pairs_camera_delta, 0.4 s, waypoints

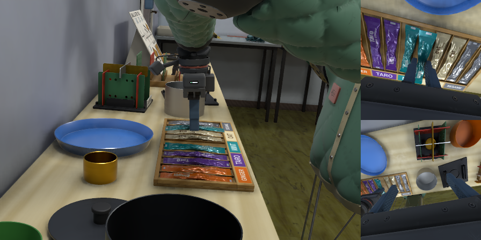R -86 -323 1161, -6 96 28, -4 -28 96, 110. L 32 8 952, 2 96 27, 2 -27 96, 19. Camera 328, 6 -96 -28

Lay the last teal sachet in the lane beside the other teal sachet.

R: position x=+0 y=+0 z=+0 | L: position x=+1 y=+29 z=+8 rotation rx=+0.2 ry=+0.8 rz=-0.3 grip=-1
